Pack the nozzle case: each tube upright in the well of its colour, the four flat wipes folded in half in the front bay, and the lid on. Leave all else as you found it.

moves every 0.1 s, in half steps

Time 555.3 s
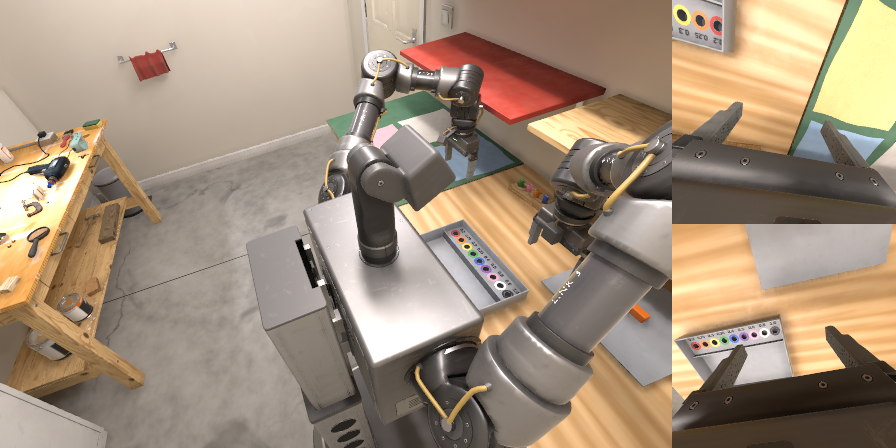C544 R599670370500600500534500406110e583566316 L575680478500600500467500594110e516597486

hold
R500504500 L500504500
R500518500e500518500 L500516500e500518500
R500534500e498534499 L500534500e500534500
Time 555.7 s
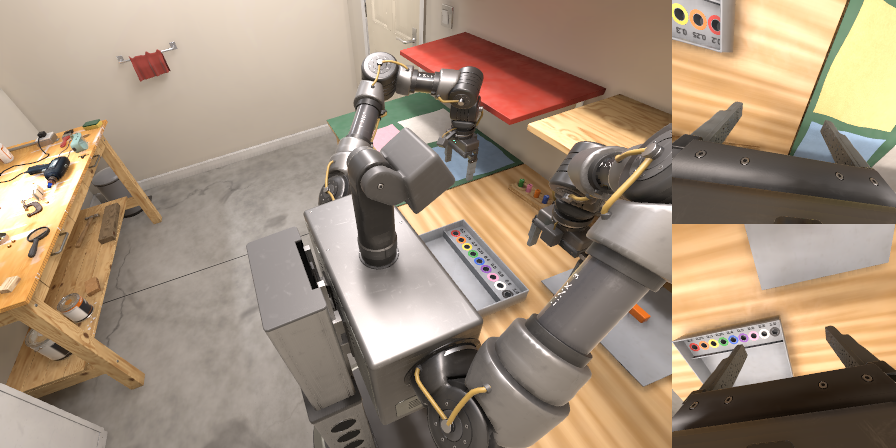C544 R599673370500600500534500406110e584567316 L575682478500600500467500594110e516598486

R500546500e500546500 L500548500e500546500
R500554500e504548501 L500554500e502550501
R498552499e504548501 L500552500e500550503
R500544500e500544500 L500544500e500544500
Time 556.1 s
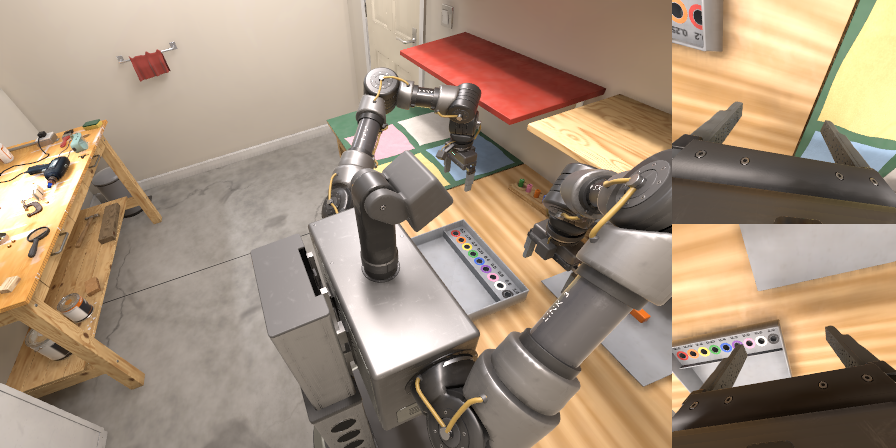C544 R599684371500600500534500406110e584577316 L575694479500600500467500594110e516608486

R500540500e498542499 L500540500e500542500
R501542498e500544500 L498542499e500544500
R501538498e497540498 L501536498e498540499
R500524500e494530495 L501524498e498530496
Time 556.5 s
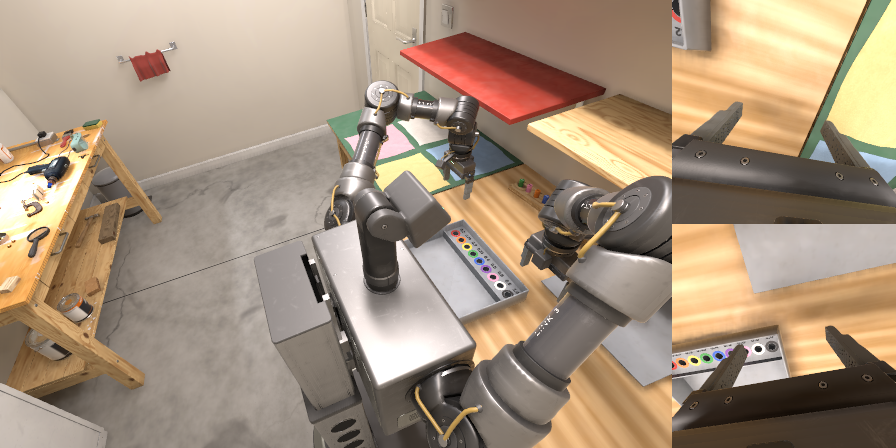C544 R599692370500600500534500406110e584587316 L575702478500600500467500594110e516618486

L500508500
R498500499
hold
hold
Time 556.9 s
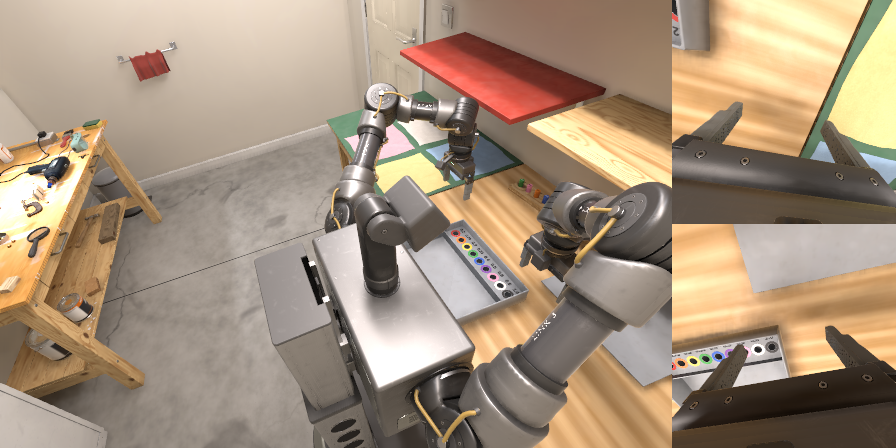C544 R599692370500600500534500406110e583588316 L575702478500600500467500594110e516619486

hold
R500500497 L501500498501504498460
R501500496 L504498498504510498460
R502500491500502500500 L510498500507522498460
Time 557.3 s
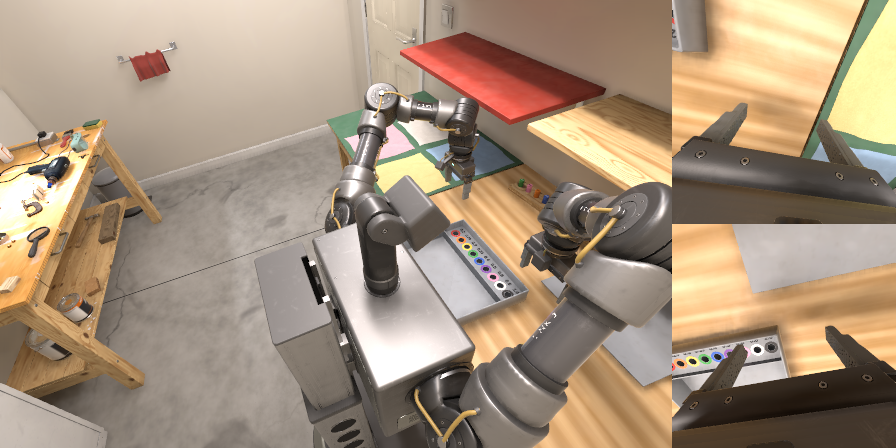C544 R599693370500600500533500406110e583588315 L575702478501600502472498596091e516619486

R504500488500504500500 L514500501507530498460
R506498487500504500500 L516500500508534496460
R504498485500504500500 L516498500509534495460
R504498485500504500500 L514496498509534495472
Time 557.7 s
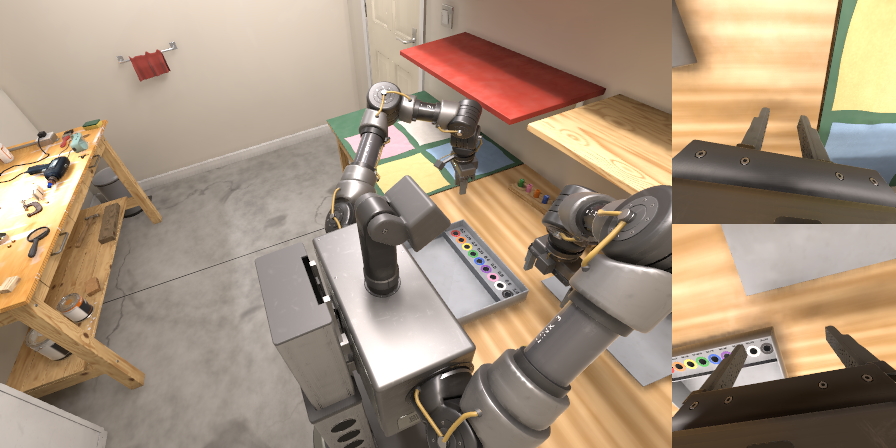C544 R600692367500600500530500405110e584588313 L579702479505600507496493600033e517618485

R504500485500504500500 L516498500508534496500
R504500485500504500500 L517498501508534496500
R504500488500504500500 L517498501509534495500e502490494
R504498488500504500500 L516498500509534495500
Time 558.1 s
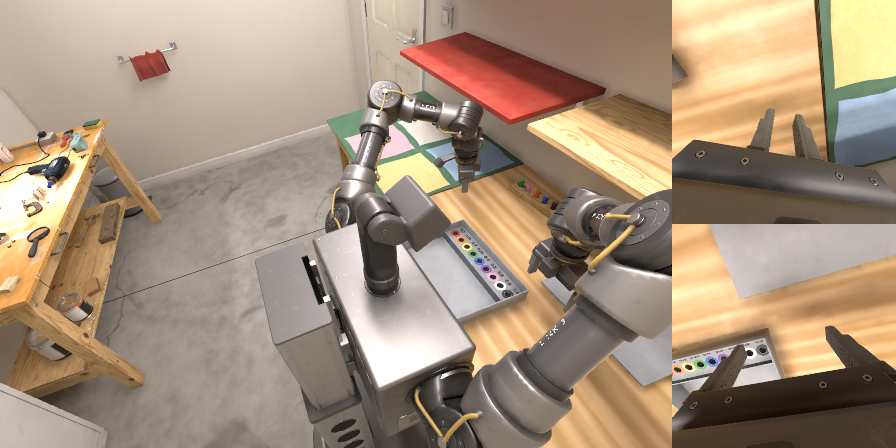C544 R601692364500600500528500404110e585587311 L582702479510599512521486597027e518617484

R504498485500504500500 L514498498509534495500
R504498485500504500500 L516498500508534496500
R504500485500504500500 L517498498508534496500
R504500485500504500500 L517498498509534495500
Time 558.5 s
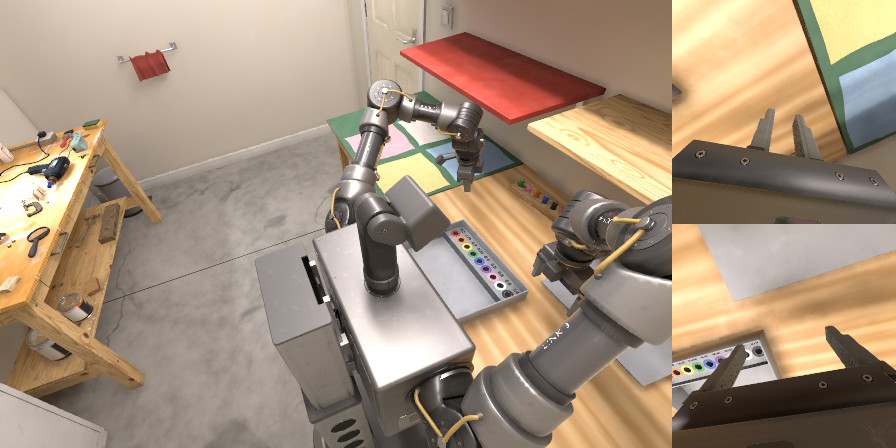C544 R602692362500600500525500403110e586587308 L585701479516598514541480589027e518616484

R504500485500504500500 L516498500509534495500e497514508
R503498487500504500500 L516498500508532496500e498516509
R504498488500504500500 L516498500510532497500
R506500487500504500500 L518498499511534496500
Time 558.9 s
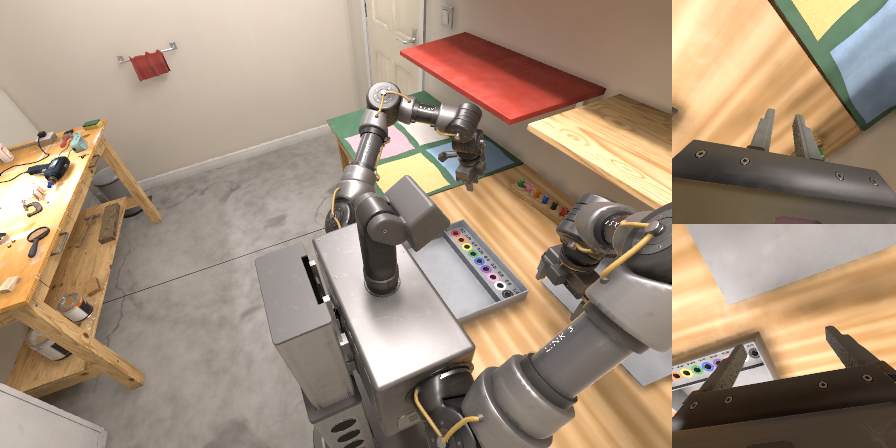C544 R603692358500600500522500402110e586586305 L589701478523596516563472572027e517618485

R504500485e510504485 L518498497511534496500
R504498485500504500500e514506483 L517498498511534496500e498510506
R503498487e514506483 L517498498510532497500e498516509
R503500487500504500500e508504486 L517500501511532499500e501514506
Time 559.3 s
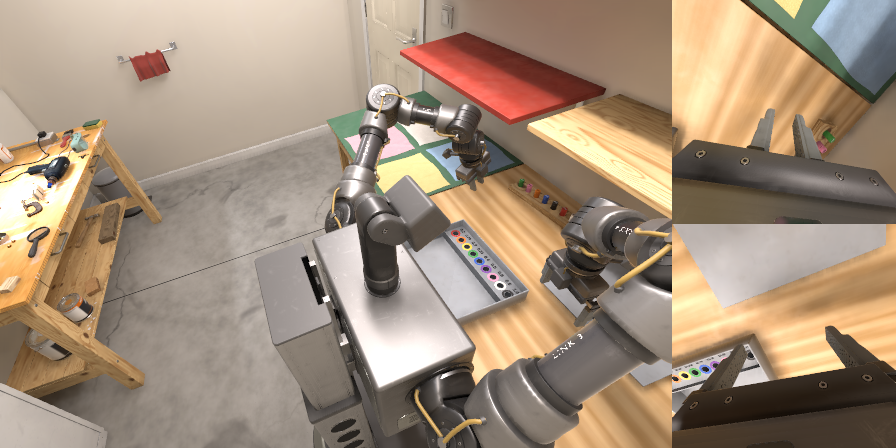C544 R604692355500600500519500402110e588587302 L593700478530594517578466552027e517620486

R504500485500504500500e506502487 L519500502512532497500
R504500485500504500500 L520498501514532498500
R504498485500504500500 L520498498514532498500e507508501
R504498485500504500500 L521500499514532498500e506518505
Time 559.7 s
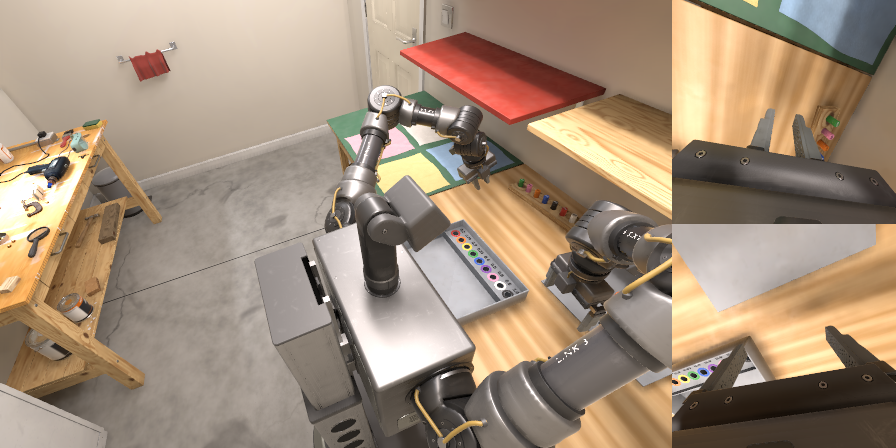C544 R605692352500600500516500401110e589587299 L597700478535592519588461528027e518621486

R504498488500504500500e510506485 L520500501515532497500e505514504
R504500488500504500500e517510482 L522500502517530498500e506506499
R504500485500504500500e514510483 L522498502518530499500
R505500484500504500500e508504483 L523498500518530499500
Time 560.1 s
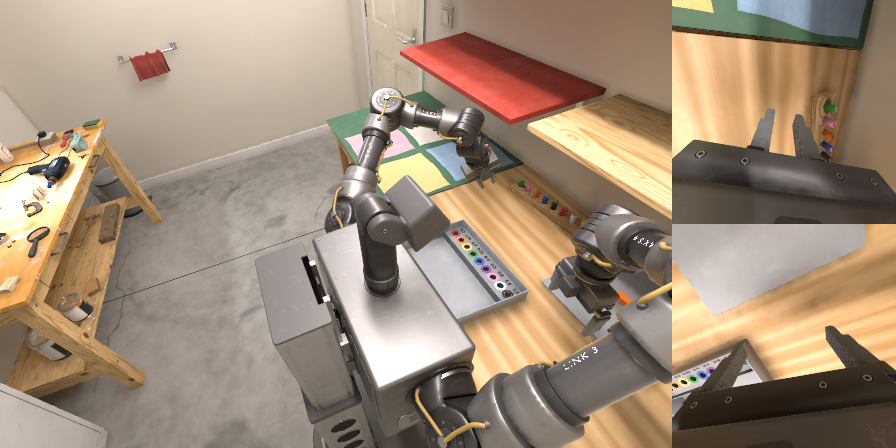C544 R606692350500600500513500401110e592588295 L602700478540589522591458502027e520623486

R504498485500504500500e504502488 L523498500518530499500
R503498487 L522500502518530499500
R503500487500504500500 L522502502518528499500
R506500487 L524502501520528501500e511510499
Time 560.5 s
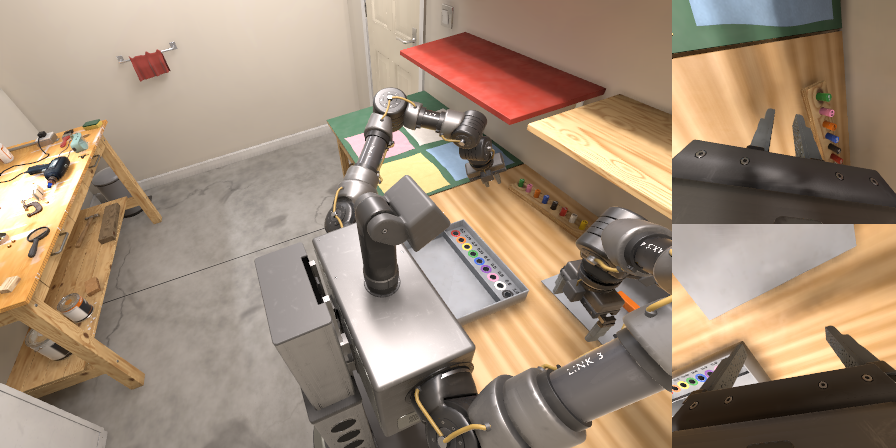C544 R606691347500600500510500401110e593589292 L607700479545586524589460477027e522623485

R506498487500504500500 L524500501520528501500e512518502
R503498487500504500500 L524500501520528501500
R503498487500504500500e510506485 L523500503521528499500
R504500485500504500500e514512483 L524498501521530499500
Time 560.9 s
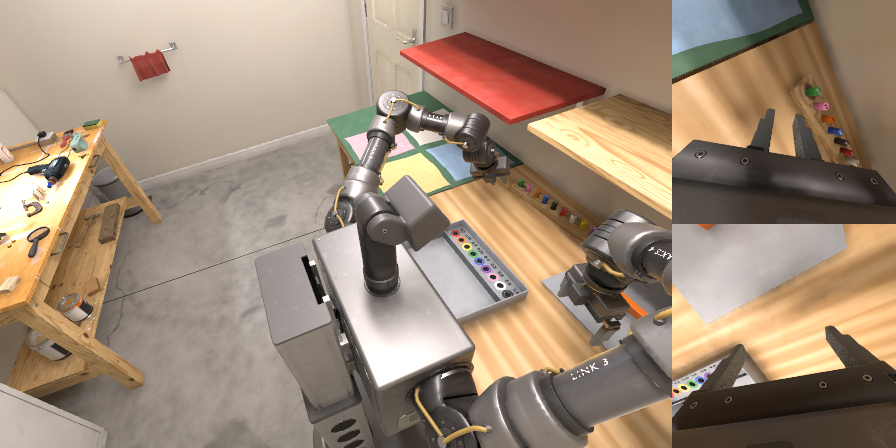C544 R607691344500600500508500400110e593589289 L612700479551582527581465453027e524626485

R504500485500504500500e514512483 L526500500521530499500
R504500485500504500500 L526500500521528499500
R503498487500504500500 L524500501521528499500
R504498485498504499500 L524500501520528501500
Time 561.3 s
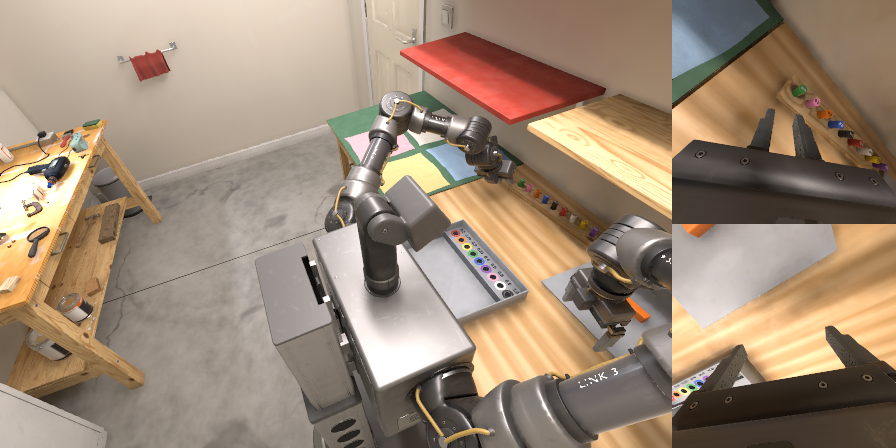C544 R608691341500600500505501400110e595590286 L617701479556578528570473434027e526626485

R504498485498504499500 L524500501520528501500
R506500487500504500500 L526500500521528499500
R506500487500504500500 L526500500521530499500e501516506
R503500487500504500500 L524500501521530499500e498522509
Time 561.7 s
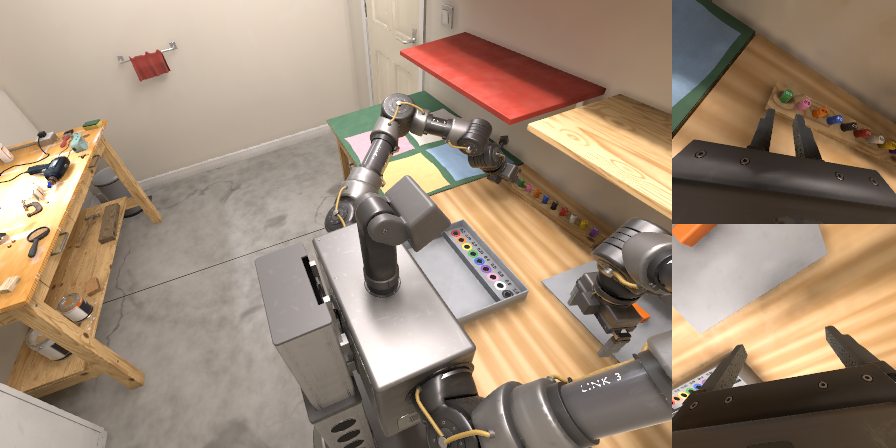C544 R609691338500600500502500400110e595590283 L623701479562573527552487416027e527628485

R503498487500504500500 L522500502520528501500e499520507
R504498488 L521498499518526499500e500510503
R503498487500502500500e508508483 L518498497516522500500
R503498487e512514484 L514496496511516499500
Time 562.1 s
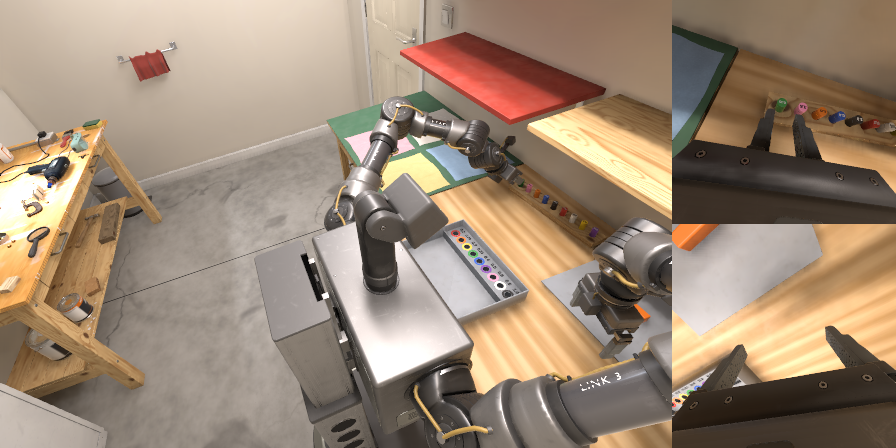C544 R609690337501600499500499400110e596591281 L627701481567570524536497407027e527631486

R504502485502502501500e513514487 L511496493508508499500
R508506483 L513496487504504501500
R509508482503502502500
hold
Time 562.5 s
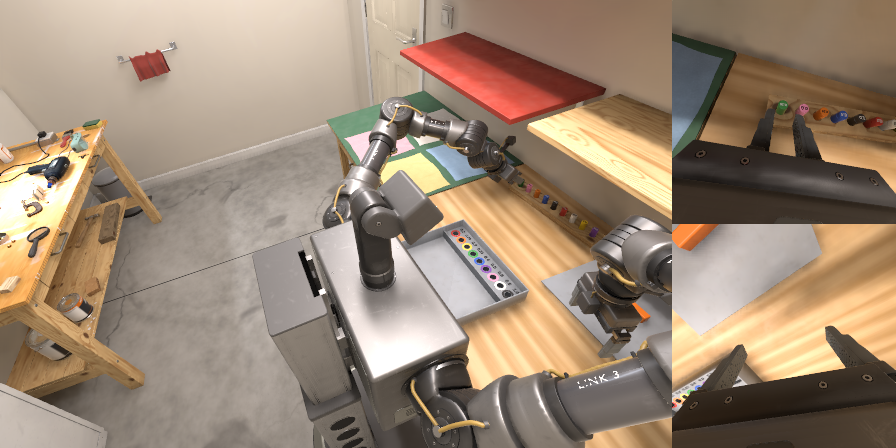C544 R609690337501600499500499400110e597593279 L627702482568570523533499406027e528631485

hold
R508502493503500502460 L505494484
R507496511503500502460
R504488537502500501460
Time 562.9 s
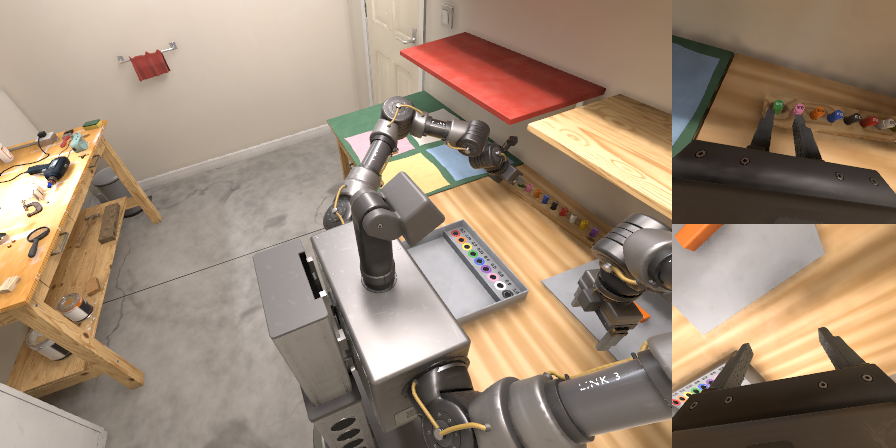C544 R609689339500600500500500400092e597593280 L628701480568570523533499406027e528631485

R502480565500500500460
R498474580500500500466 L499504507500500500500
R491472579
R495480552 L495500506
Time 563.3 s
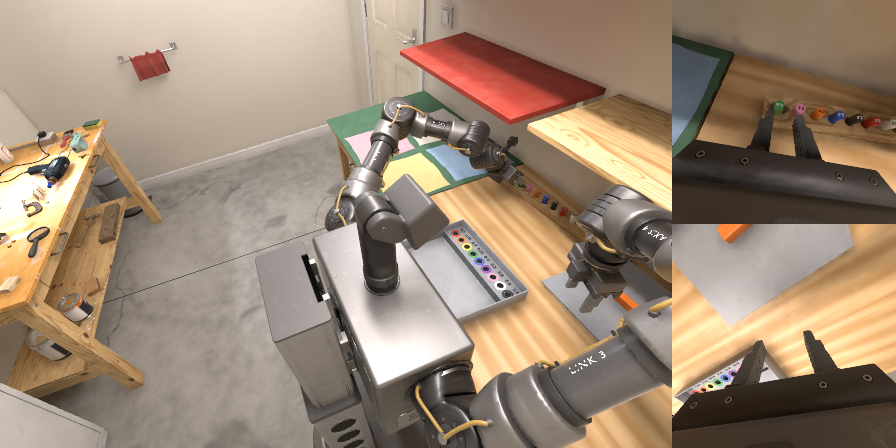C544 R609684355500600500499500400046e595591293 L628701481568570524533499406027e527631486

R501490524
R503498505
R502500501500500500500 L502500497
R499500502
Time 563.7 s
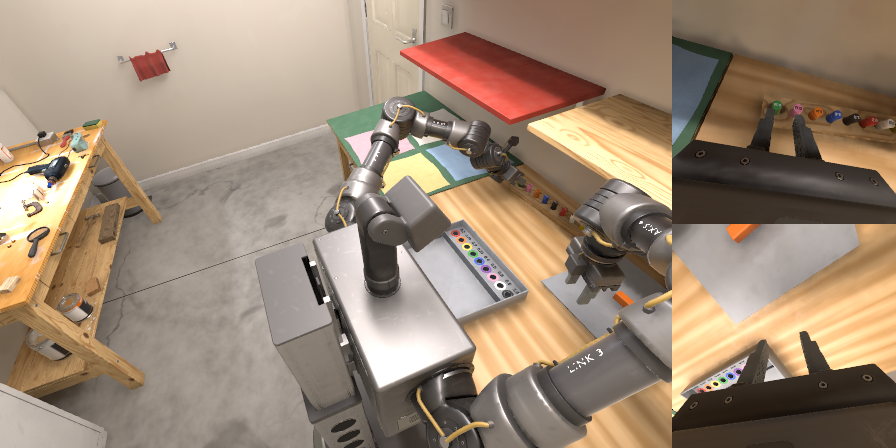C544 R609683356500600500499500400044e594591297 L628701479568570524533500406027e527631486

L500500500
hold
L503502500500498500500
L505508507500496500500
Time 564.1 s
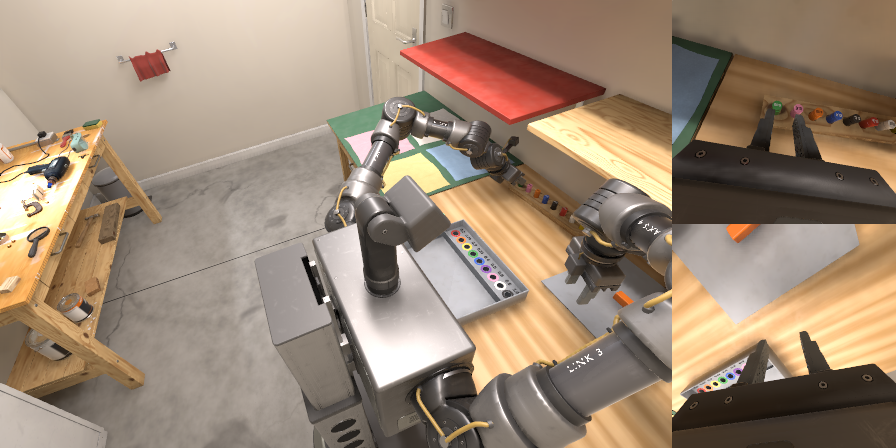C544 R609683356500600500499500400044e594591297 L629701480568570524534500406027e527631486

L509516515500494500500
L513522518500492500500
L519526518500494500500
L522524515500496500500
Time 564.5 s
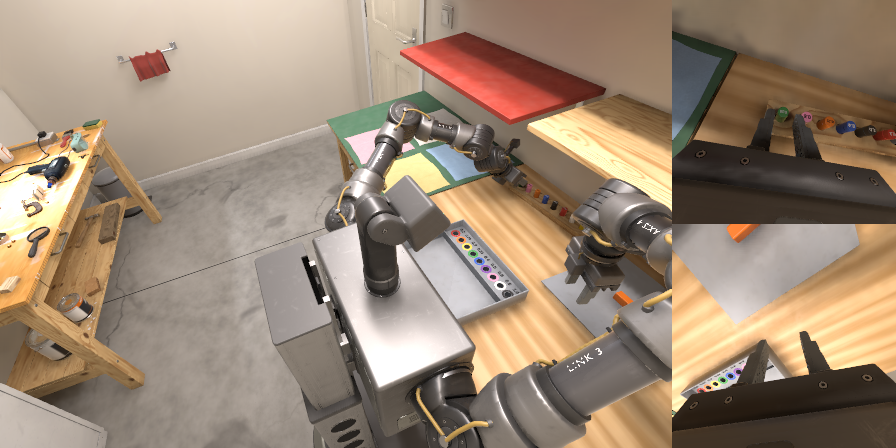C544 R609683356500600500499500400044e594591297 L632706483566570527538500408027e531634485

L520522511
L517518508
L511514506
L506508502
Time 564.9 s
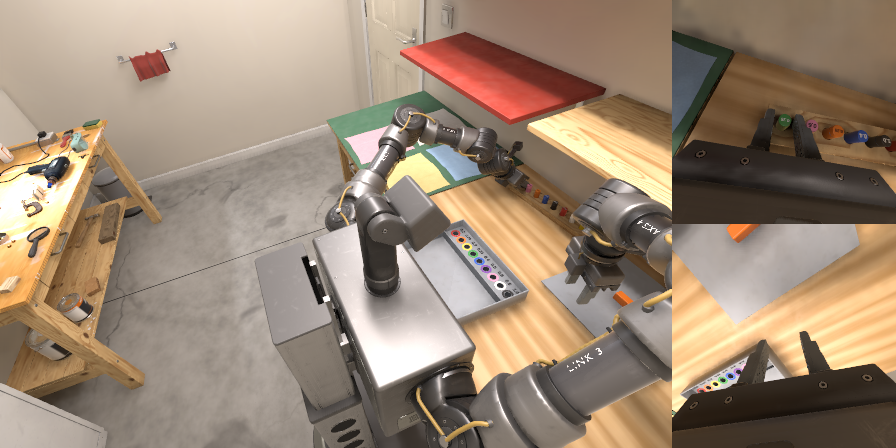C544 R609683356500600500499500400044e594591297 L635710485566570528539500408027e534637483

L504502501
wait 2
L498500499
L498500499500500500495
hold
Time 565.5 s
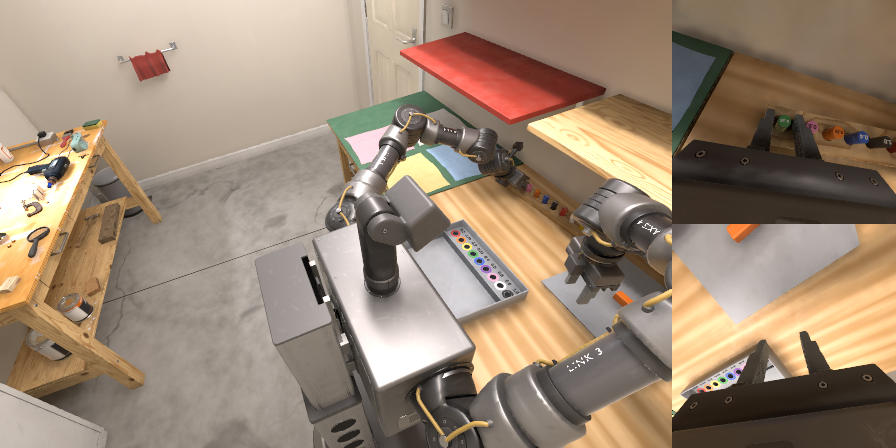C544 R609683356500600500499500400044e594591297 L635710485566570528539500408027e534637483

hold
L500500500500500500495
hold
L500500500500500500495
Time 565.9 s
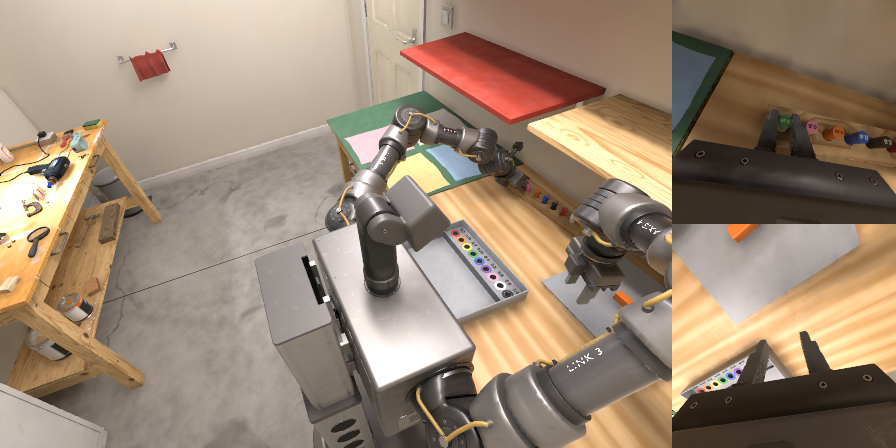C544 R609683356500600500499500400044e594591297 L635710485566570528539500408016e534637483

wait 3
L500500500500500500495
hold
hold
L500496500500500500505
L500490500
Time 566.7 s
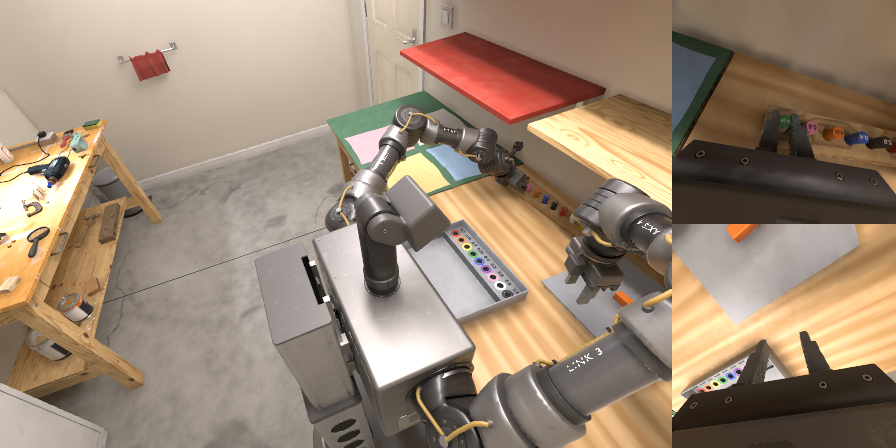C544 R609683356500600500499500400044e594591297 L635709485566570528539500408014e534637483

L500482500
L498476499
L498476499
L500480500
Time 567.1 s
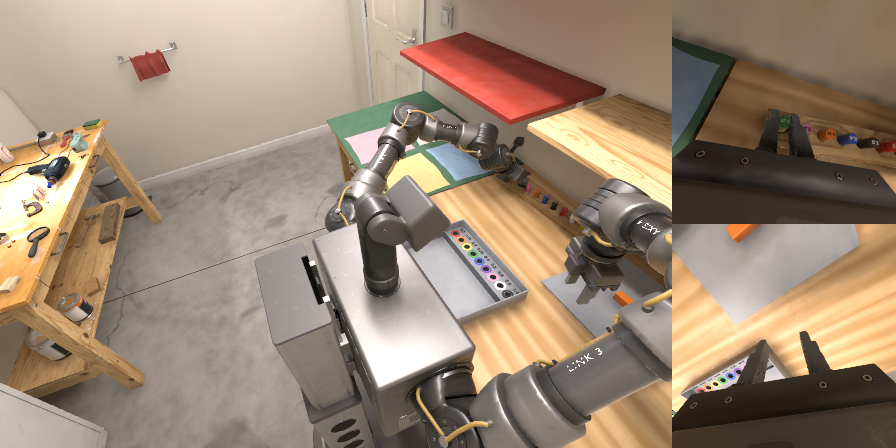C544 R609683356500600500499500400044e594591297 L635705485566570528539500408014e533635483

L500486500
L500492500
L500496500
hold
hold
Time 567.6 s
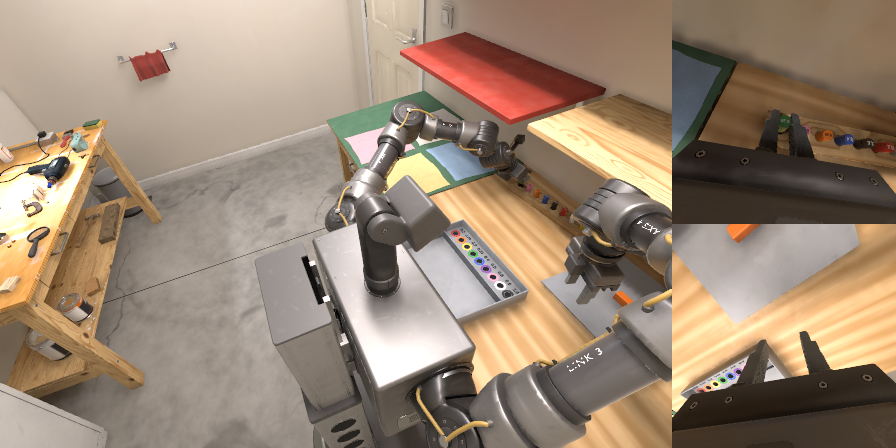C544 R609683356500600500499500400044e594591297 L635703485566570528539500408014e533634483

hold
L489494491500504500500
L475488480500512500500
L455476464500522500500
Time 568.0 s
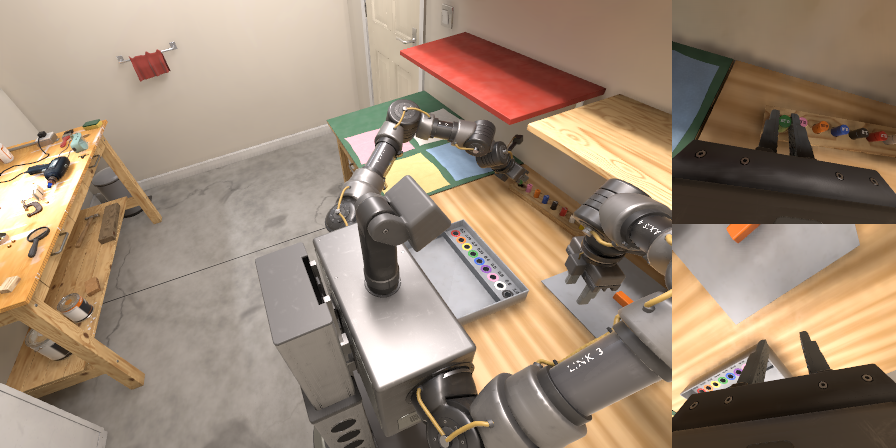C544 R609683356500600500499500400044e594591297 L632702482568570524533500406014e530633484

L437470450500530500500e431482529
L438472443500534500500e429486528
L448482441500536500500e441494522
R500500500 L461490443500538500500
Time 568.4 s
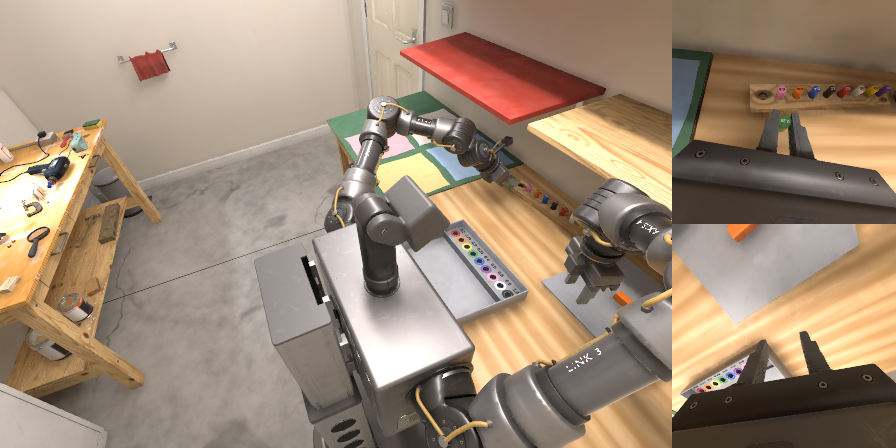C544 R609683356500600500499500400044e594591297 L621697472571569510513500401014e517631490

L466496443499538502500
L468496444499536502500
L465496444500536500500
L465496444498536499500
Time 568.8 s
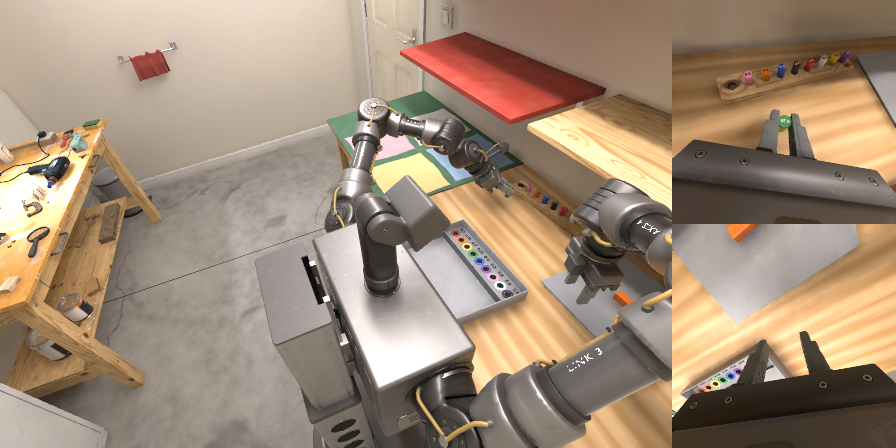C544 R609683356500600500499500400044e594591297 L613696459571570488482500402014e510632493

L465496444498536499500
L467496445500536500500
L465496444500536500500
L464498443499536502500e489496501
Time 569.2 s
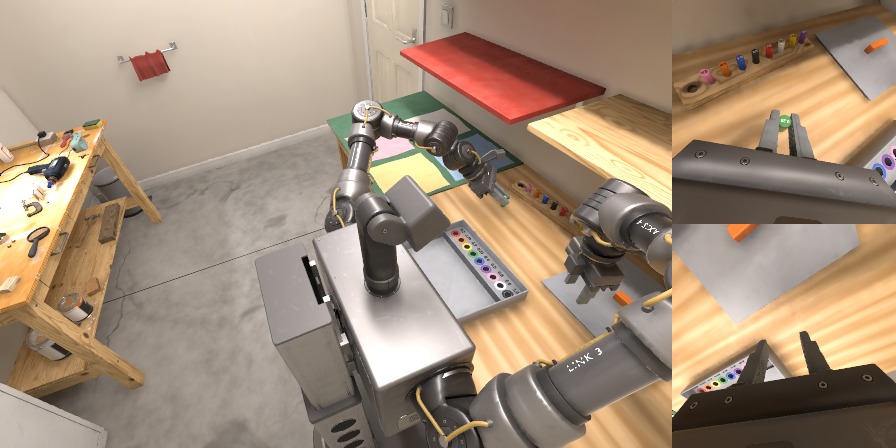C544 R609683356500600500499500400044e594591297 L605695447565569469458500409014e505634495

L462498445499536502500
L464496446500536500500
L464496446500536500500
L464496446500536500500
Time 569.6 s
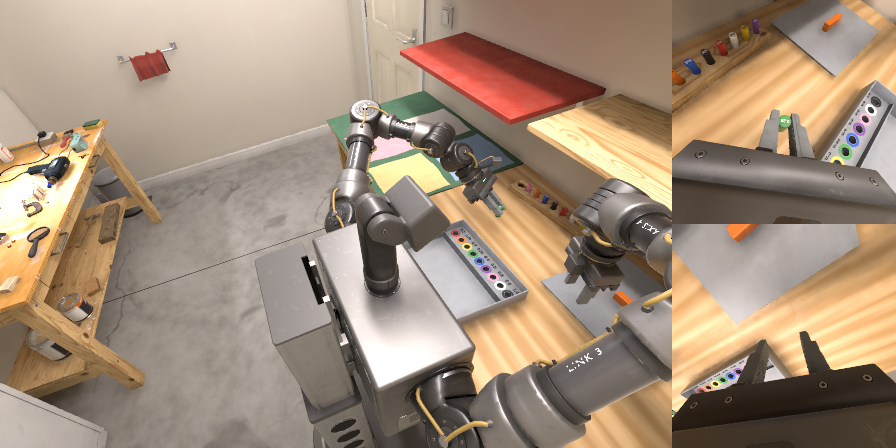C544 R609683356500600500499500400044e594591297 L597694435555569454435500424014e503634495

L462496445500536500500
L462496445500536500500
L461496446499536502500
L461496449499536502500
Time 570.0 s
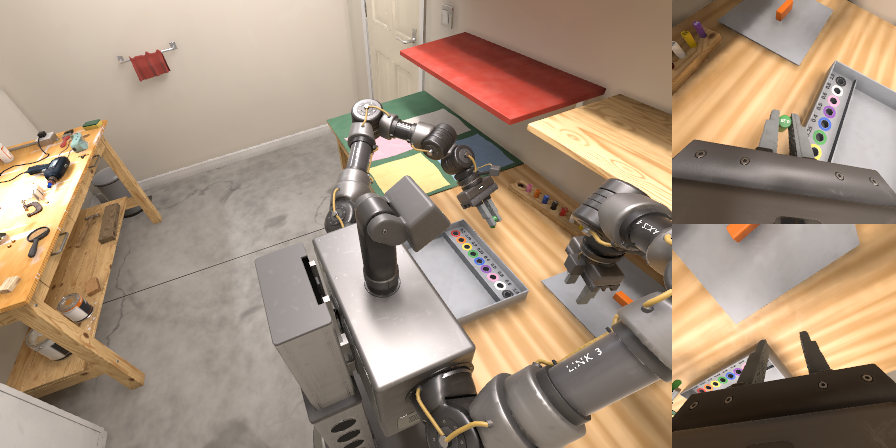C544 R609683356500600500499500400044e594591297 L589694424541570441418500443014e505633494

L459498449500536500500e516490492
L445502446500534500500e507486495
L436510449500530500500
L441526461500522500500
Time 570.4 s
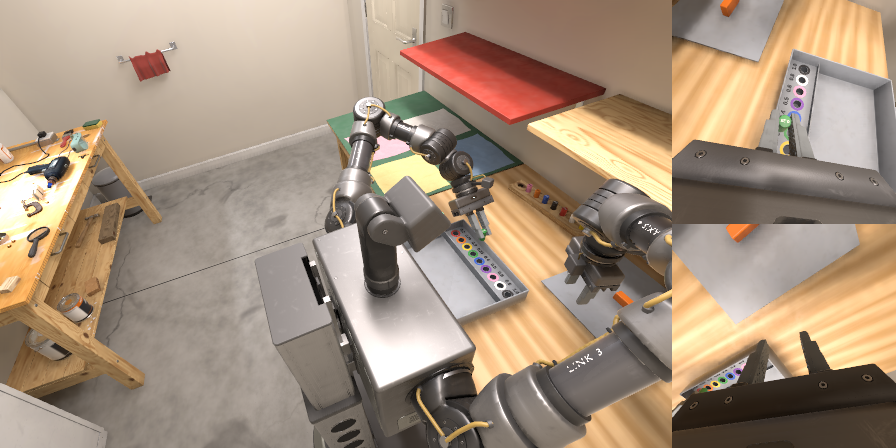C544 R609683356500600500499500400044e594591297 L577695413526570433407500464014e507632493

L459536478500516500500
L479538488
L494528495
L498516499
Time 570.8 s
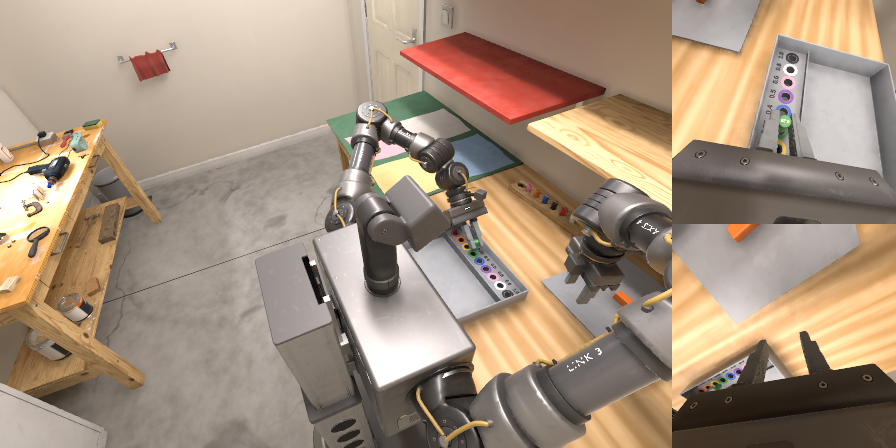C544 R609683356500600500499500400044e594591297 L573702411522570432405500469014e508635494

hold
hold
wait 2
L499504502
L499506502
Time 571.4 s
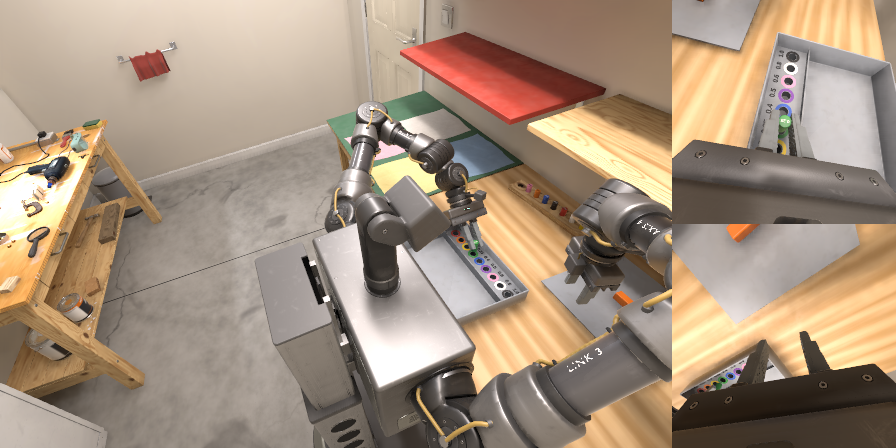C544 R609683356500600500499500400044e594591297 L573702411522570432405500469014e508636494

L499510502
L500510500
L500510500
L500510500
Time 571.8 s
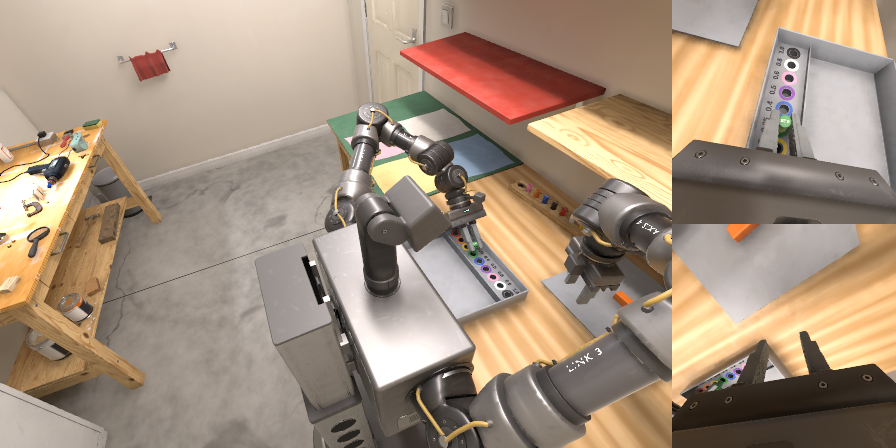C544 R609683356500600500499500400044e594591297 L573705411522570432405500469014e508637495

L500510500
L500510500
L500510500
L500510500
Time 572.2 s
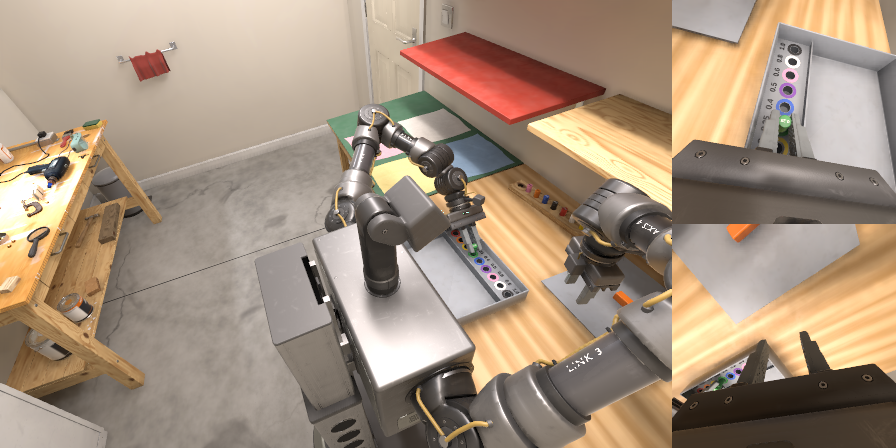C544 R609683356500600500499500400044e594591297 L573707411522569432405500469014e509638495

L500500500
hold
hold
L500498500
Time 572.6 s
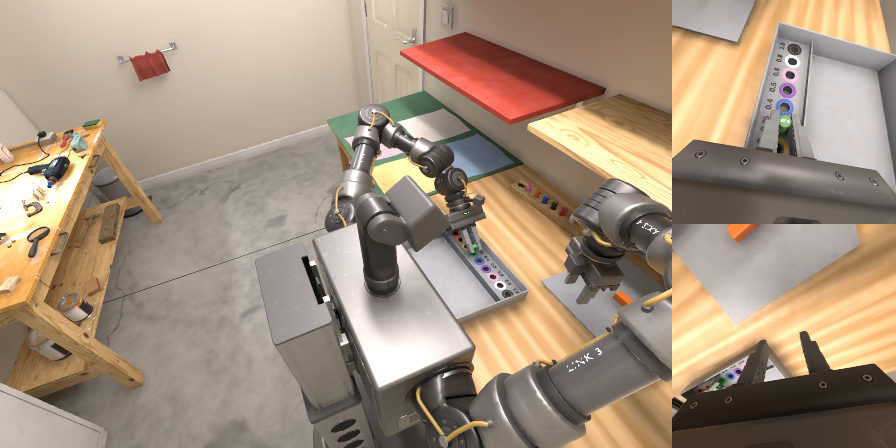C544 R609683356500600500499500400044e594591297 L573707411522570432405500469014e509638495

hold
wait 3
L498500499
L498502499
L498504499
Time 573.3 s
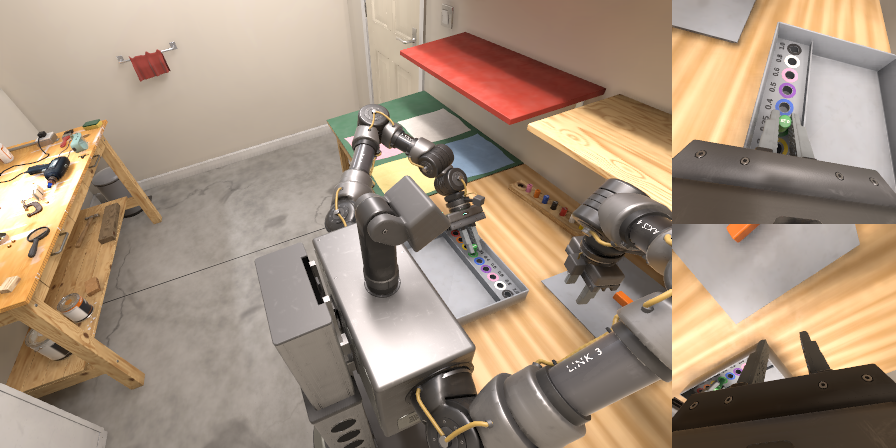C544 R609683356500600500499500400044e594591297 L573707411522570432405500469014e509638495

L498506499
L500508500
L500510500
L500510500
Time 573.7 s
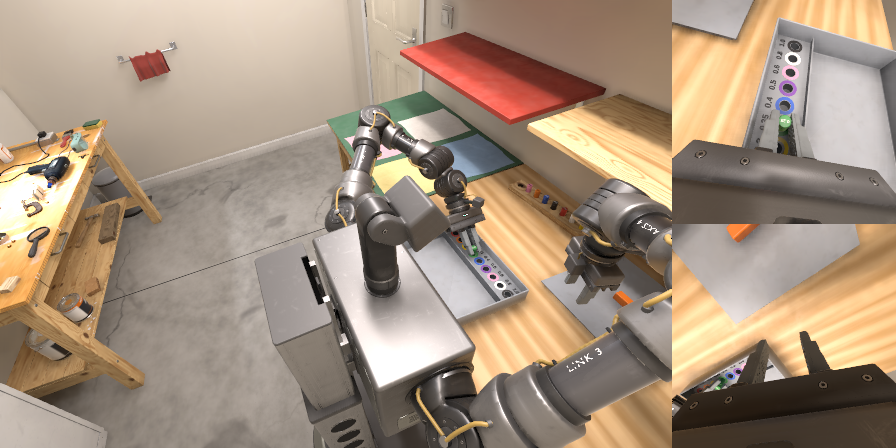C544 R609683356500600500499500400044e594591297 L573708411522570432405500469014e509639495

L500510500
L500508500
L500506500
L500500500
hold
